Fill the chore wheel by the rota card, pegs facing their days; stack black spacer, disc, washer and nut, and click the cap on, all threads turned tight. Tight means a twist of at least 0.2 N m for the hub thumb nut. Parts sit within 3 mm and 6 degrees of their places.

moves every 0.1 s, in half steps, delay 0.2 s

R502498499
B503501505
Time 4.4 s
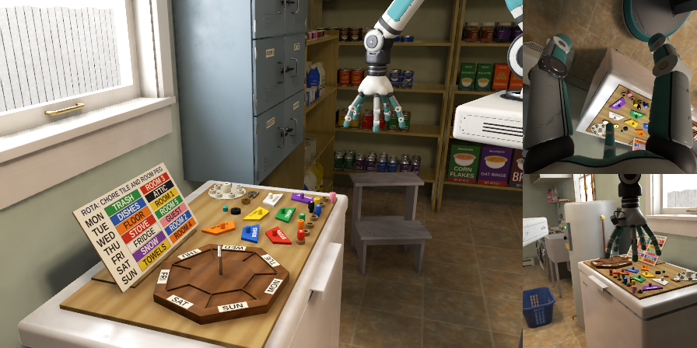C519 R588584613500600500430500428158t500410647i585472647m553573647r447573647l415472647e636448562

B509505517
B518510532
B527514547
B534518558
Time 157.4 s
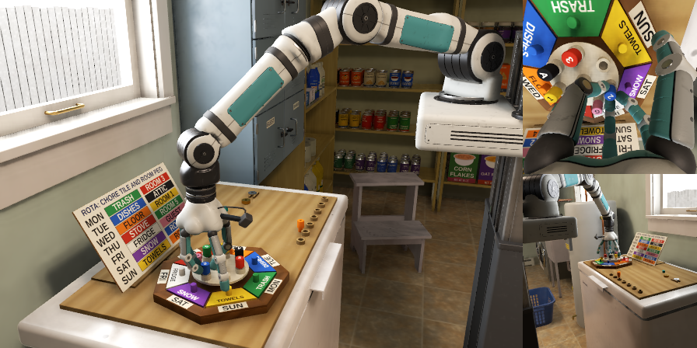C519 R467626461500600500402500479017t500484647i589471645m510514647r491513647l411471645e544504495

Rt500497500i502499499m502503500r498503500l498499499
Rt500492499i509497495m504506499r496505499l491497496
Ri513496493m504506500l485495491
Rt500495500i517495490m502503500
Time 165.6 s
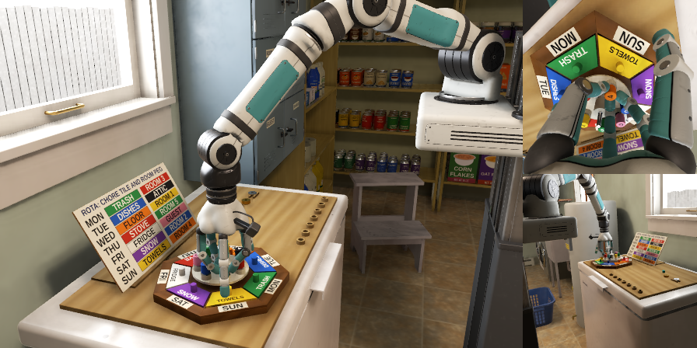C519 R478625460501600500403501524014t500486646i590471645m510513647r491512647l410471645e548496494

Rr500501500
Rt500499500m501501500r499501500
Rt500497500m502503500r498503500
Rt500493500i508497495m504505500r496505500l491497495
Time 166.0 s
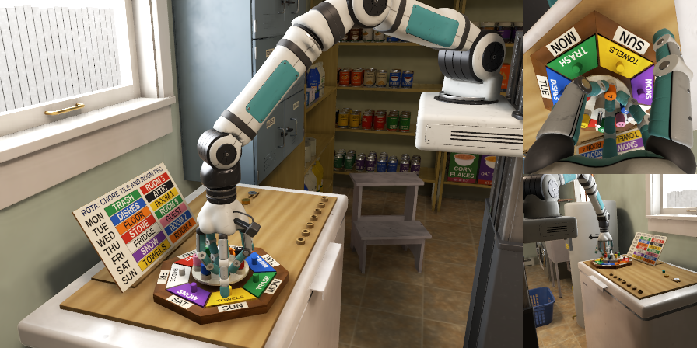C519 R478625460501600500403501524017t500484647i591471645m511514647r491513647l410471645e548496494

Ri513496492m503504500l487496492
Rt500496500i516495489m501502500l484495489
Rt500499500i513496491r499501500l487496491
Ri510497492l490497493
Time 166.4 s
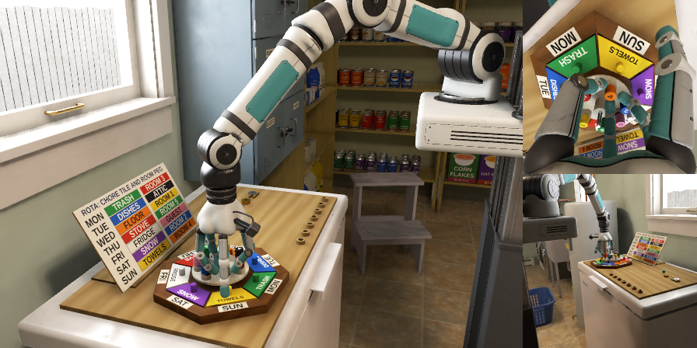C519 R478625460501600500403501524027t500478647i596469642m513518647r488517647l404469642e548496494

R502494500i507498494l493498495
R502482500l496498496
R502468500
R504462502i501499499
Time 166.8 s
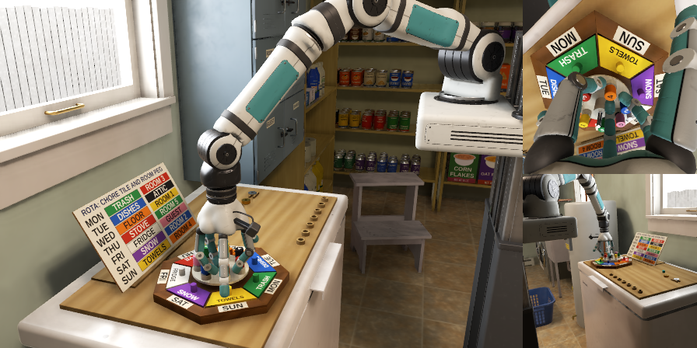C519 R478625460501600500403501524029t500477647i610464632m513518647r487518647l390465632e548496494

R504466502
R502480502l497499498
R502492500
Rl496499496
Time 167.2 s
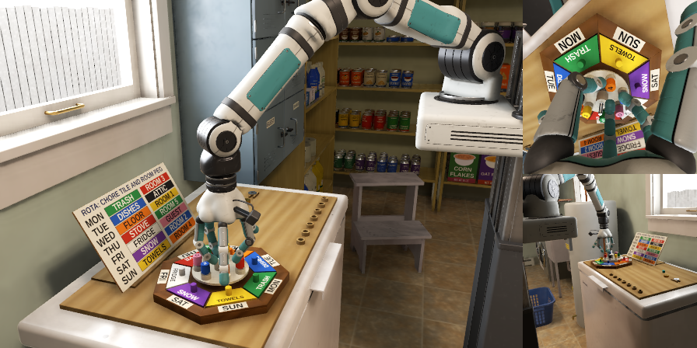C519 R478619460501600500403500524029t500477647i613463629m513518647r487518647l391464633e549491494

Rl498500498
R504492502t500499500m501501500r499501500
R503470506t500495500m503504500r497504500
R502446516t500492500m505507500r495507500
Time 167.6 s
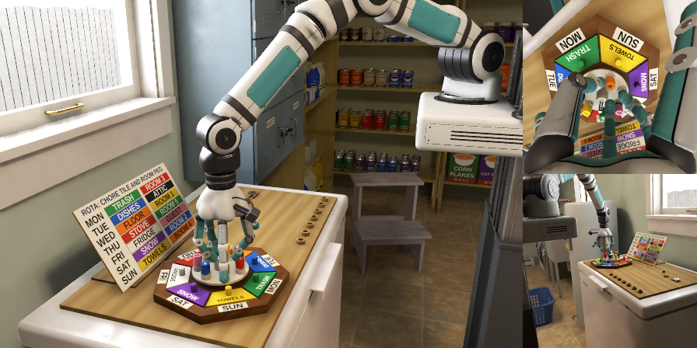C519 R478618460501600500403501524029t500477647i613463629m513518647r487518647l388463629e549491494

R505432543
R510436572500502500500
R511460596
R512486608500502500500
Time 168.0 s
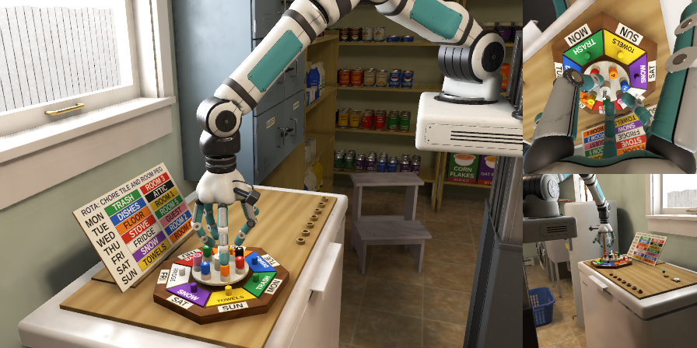C519 R478609464500600500403500524042t500470647i613463629m517523647r483523647l388464629e552484498

R512506610500502500500
R512514608500502500500
R512516610500504500500
R514516610
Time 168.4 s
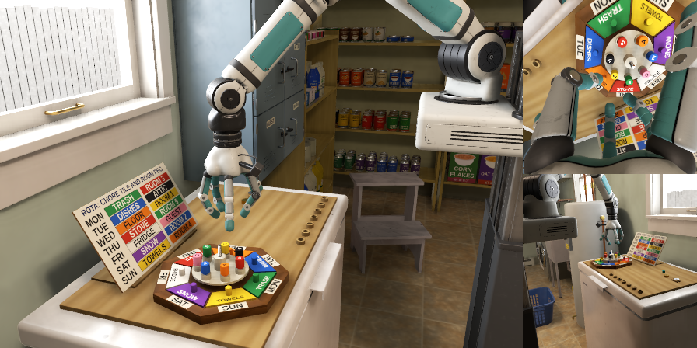C519 R480605486500600500403500526046t500469647i613463629m518525647r482525647l388464629e554475509

R514518610502502500500
R512516610502502500500
R512516610
R512516608500502500500
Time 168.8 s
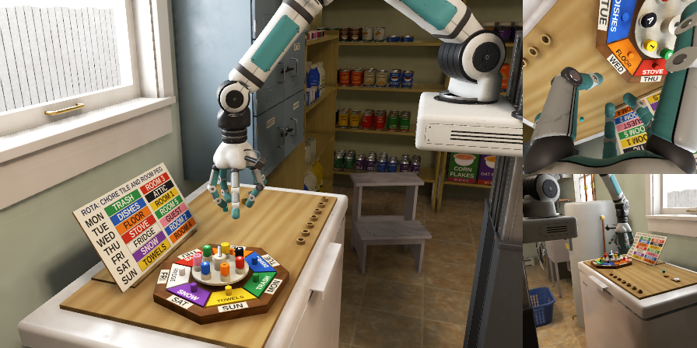C519 R482609510500600500404500528046t500469647i613463629m518525647r482525647l388464629e553473520

R514518608502504500500
R512518610
R512518610500502500500
R512518610500502500500
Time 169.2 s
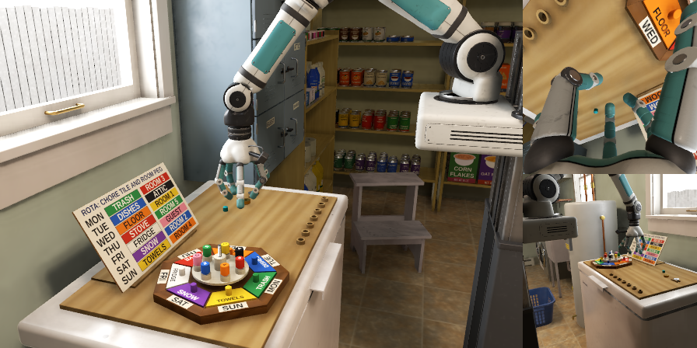C519 R484613533500600500404500530046t500469647i613463629m518525647r482525647l388464629e552473532

R512516610502504500500
R512516608
R514518608500502500500
R512518610500502500500
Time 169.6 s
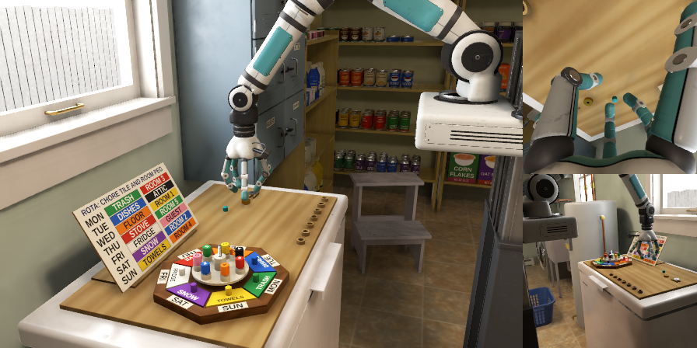C519 R486617557501600500405501531046t500469647i613463629m518525647r482525647l388464629e551476544

R514520610502502500500
R512522608502502500500
R512530604
R511538594500502502500
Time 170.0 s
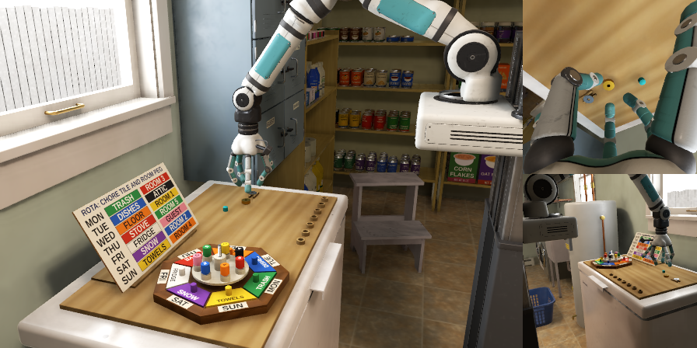C519 R489622581501600500405501533046t500469647i613463629m518525647r482525647l388464629e551482557

R509544561
R505542531
R503524510502500500500
hold
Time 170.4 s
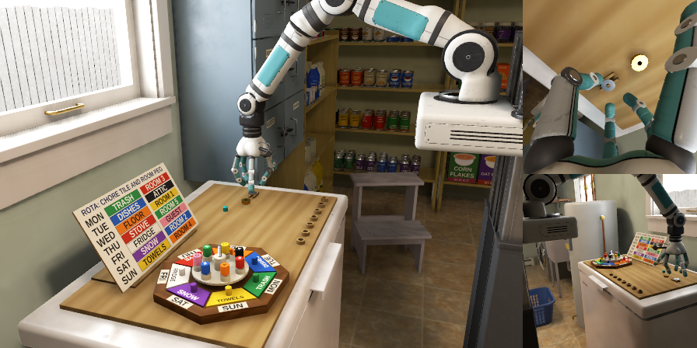C519 R490630600500600499406501534046t500469647i613463629m518525647r482525647l388464629e551491568

hold
R502498498
hold
hold
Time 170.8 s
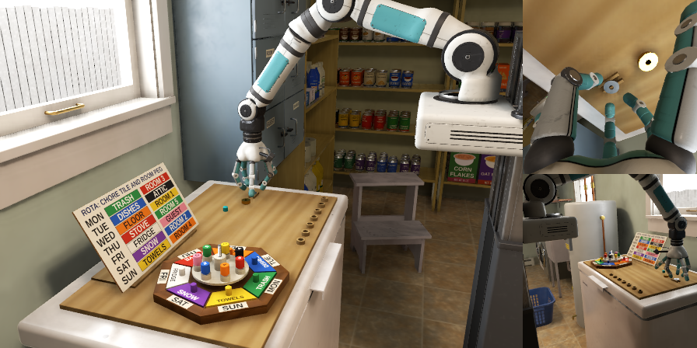C519 R491633602500600500406500534046t500469647i613463629m518525647r482525647l388464629e550494569

R500498498
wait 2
R502500500
R502510500
R502520500
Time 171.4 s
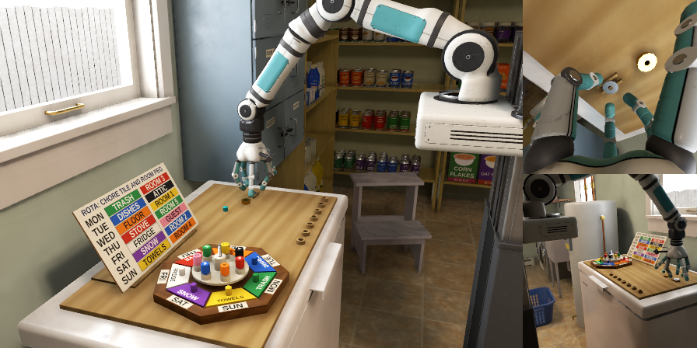C519 R490633601500600500406500534046t500469647i613463629m518525647r482525647l388464629e550494569

R504524500
R504522500
R502512500
hold
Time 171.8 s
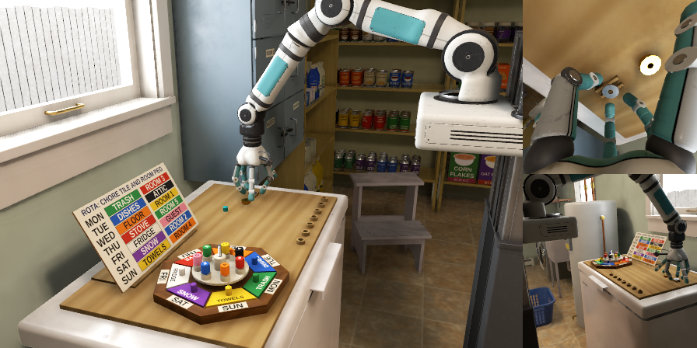C519 R490637601500600500406500534046t500469647i613463629m518525647r482525647l388464629e549497570

hold
Rt500502500m499498500r501498500
Rt500506500m497496500r503496500
Rm497496500
Rt500506500m497496500r503496500
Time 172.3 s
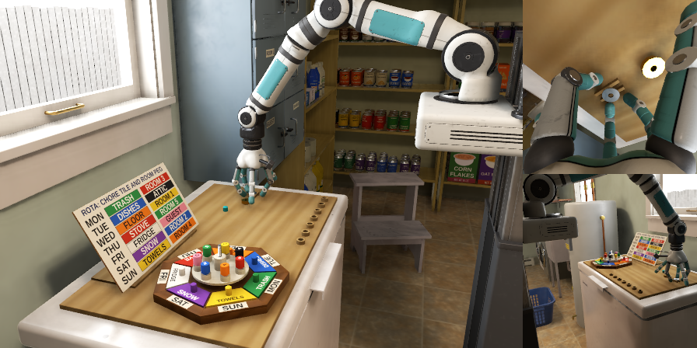C519 R490639601500600500406500534046t500469647i613463629m518525647r482525647l388464629e549498570

Rt500506500m497496500r503496500
Rt500505500m497496500r503496500
Rt500506500m497496500r503496500
Rt500506500m497496500r503495500
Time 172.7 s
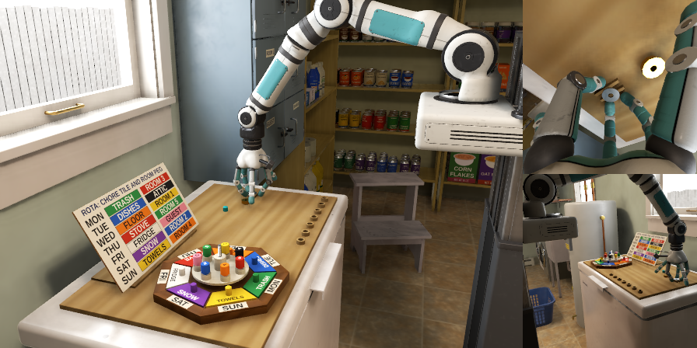C519 R490639601500600500406500534033t500477647i613463629m515521647r485521647l388464629e549498570

Rt500506500m497496500r503495500
Rt500502499m499499499r501499499
Rt500505496i499501501m497496497r503497497l501500501
Rt500509495i495502505m495494496r505494496l505501504
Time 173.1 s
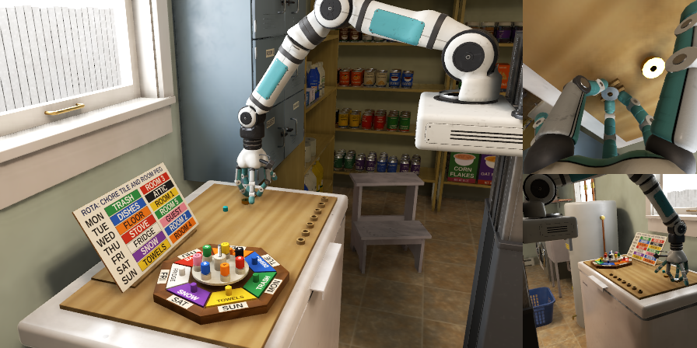C519 R491639601500600500406500534024t500482648i613463629m513517648r487517648l388464629e549498570

Rt500511494i494502505m494492495r506492495l506502505
Ri494502505l506502505
Ri494502505l506502505
Ri494502505m495493496l506502505
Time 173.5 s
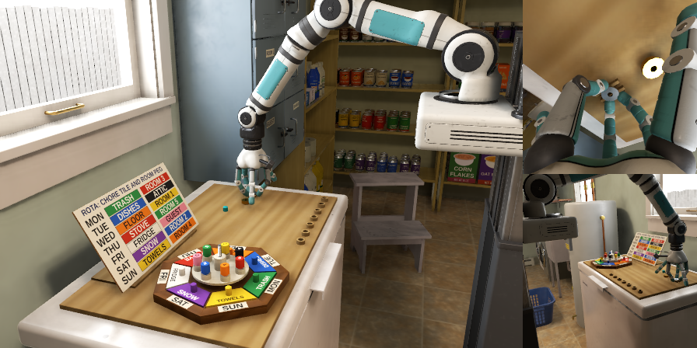C519 R491639601500600500406500534022t500483647i608465634m512516646r488516646l392465633e549498570

Ri494502504l506502504
Ri494502504l506502504
Ri495501503l507502504
R502486498i494502504r506494496l507502504
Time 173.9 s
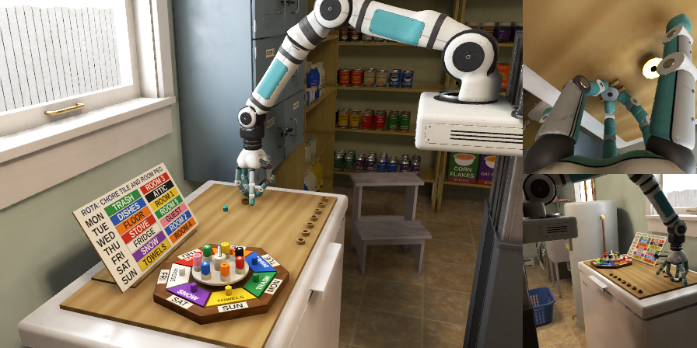C519 R491639601500600500406500534022t500483647i602467638m512516646r488516646l398467638e549498570

R500466496i494502503l507502504
R499450476500494500500l506502503
R494444443500482500500i497501501l505502503
R491450416500464500500i496501502l504501502
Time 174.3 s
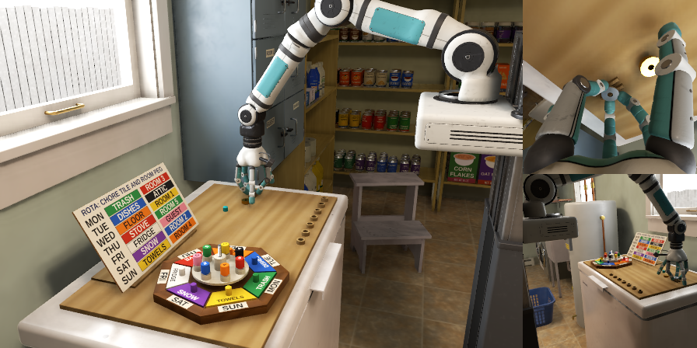C519 R490636601500600500406500534022t500483647i595469642m512516646r488516646l406469642e550496569

R489460404500446500500
R489470400500434500500
R489476400500426500500
R489478402498424500500
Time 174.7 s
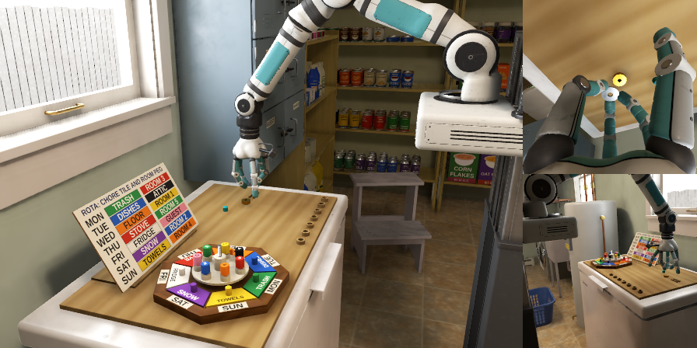C519 R488626585500600500400500509022t500483646i591470644m512516646r488516646l410471645e550485560

R491478402498424498500
R491478402500424500500
R489480402500424500500
R489480402498424500500
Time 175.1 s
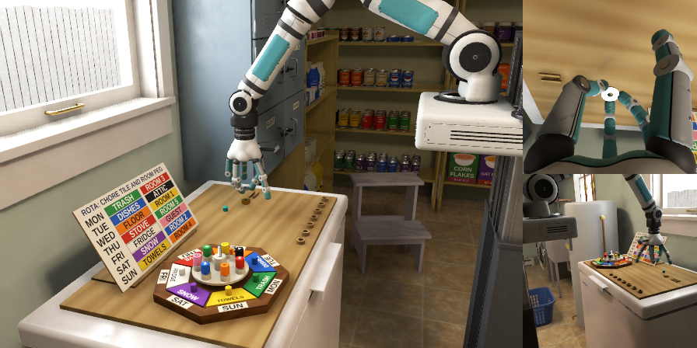C519 R486621563501600500411501454022t500483646i589471645m512516646r488516646l411471645e549480548

R491480402498422500500m494494496r505493496
R491478404498422500500
R489478404498424500500
R489478402500424500500
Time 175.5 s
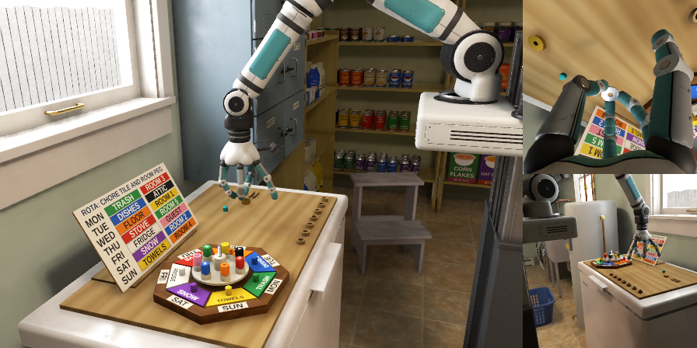C519 R483617541500600500451501413022t500483646i589471645m512516646r488516646l411471645e549477536

R491478402500424500500
R491478402498424500500
R489478404498424500500
R491480404498424500500
